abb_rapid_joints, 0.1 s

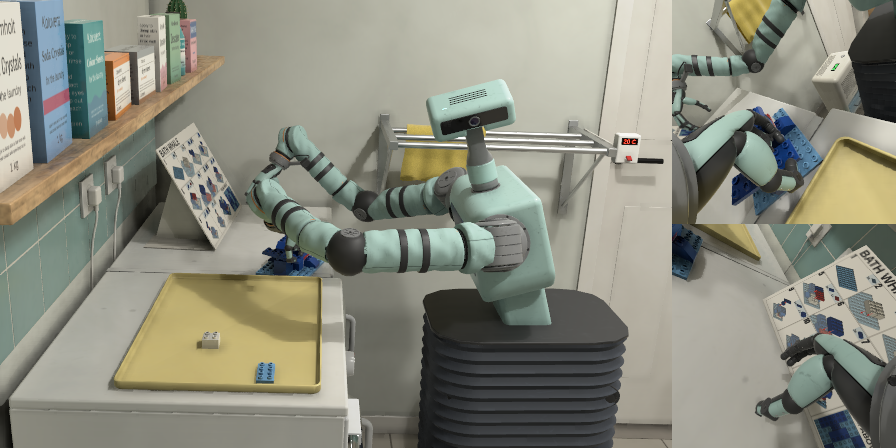R joints 65 48 17 73 99 -129 17, 640 -415 926, -1 0 -100, 86 51 -1, 64, tips 13 1 104, 18 78 105, 3 78 105. L joints 100 35 -62 72 147 -97 -20, 535 -26 897, -13 4 -99, 34 94 0, 16, tips 14 -20 91, 14 -59 92, 5 -37 54. Torso joints 125. Base. Camera 497 1695 1527, -3 -95 -30, -100 2 4
T_ROB_R: MoveAbsJ [65.4,48.1,17.0,72.6,99.0,-129.3,16.5], vmax, fine, tool0;
T_ROB_R: g_MoveTo 64.1;
T_ROB_R: Set_thumb [13.0,0.8,104.1];
T_ROB_R: Set_index [18.1,77.5,105.5];
T_ROB_R: Set_middle [3.3,77.6,105.2];
T_ROB_L: MoveAbsJ [99.8,34.5,-61.5,71.7,147.5,-97.4,-20.5], vmax, fine, tool0;
T_ROB_L: g_MoveTo 15.9;
T_ROB_L: Set_thumb [13.8,-19.7,90.8];
T_ROB_L: Set_index [14.3,-58.9,92.0];
T_ROB_L: Set_middle [5.5,-37.4,53.6];
Set_torso [124.7];
Set_base [0.0,0.0,0.0];

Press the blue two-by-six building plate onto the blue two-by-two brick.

T_ROB_R: g_MoveTo 64.3;
T_ROB_R: Set_thumb [12.3,0.3,103.9];
T_ROB_R: Set_middle [3.3,77.4,105.2];
T_ROB_L: MoveAbsJ [100.0,34.6,-61.5,71.8,147.8,-97.5,-20.2], vmax, fine, tool0;
T_ROB_L: g_MoveTo 0.9;
T_ROB_L: Set_thumb [13.8,-21.7,89.8];
T_ROB_L: Set_index [14.3,-56.9,91.0];
T_ROB_L: Set_middle [5.5,-37.4,52.6];
Set_base [0.0,-0.1,0.0];
